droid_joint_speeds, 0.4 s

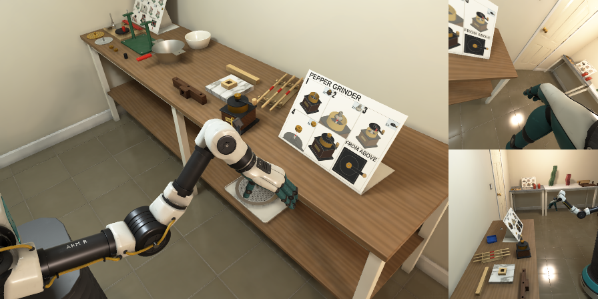R joints 72 1 71 -26 -105 31, 657 -310 240, 0 0 -100, 71 -71 0, 96, tips 15 -12 123, 21 106 124, 4 106 125, -13 107 122, -28 104 102. Torso joints 233. Base. Camera 256 -745 909, 41 64 -65, 81 -59 -7

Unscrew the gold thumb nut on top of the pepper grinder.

[0.00, 0.00, 0.00, 0.00, 0.00, 0.00, 0.00, 0.000, 0.000, 0.000, 0.000, 0.000, 0.000, 0.000, 0.000, 0.000, 0.000, 0.000, 0.000, 0.000, 0.000, 0.000, 0.000, 0.104, 0.044, 0.178]
